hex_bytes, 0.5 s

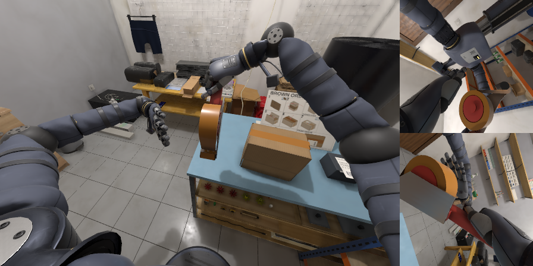R 45 217 452, -23 86 45, -97 -15 -19, 0, tips 65 96 79, 21 40 78, 5 41 75, -12 40 69, -28 41 65. L -48 267 325, 99 0 -16, 15 25 96, 30, tips 55 -104 75, 27 -143 97, 4 -153 102, -17 -144 97, -40 -123 85. Base. Head 17 43. Camera 1399, 0 68 73, 100 0 0

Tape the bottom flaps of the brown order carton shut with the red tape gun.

7929958BF74B851715FFF80080080080080080080080080080080080080080080079E7A77319097E6907B11800800800800800800800800800800800800800800800800800800800800
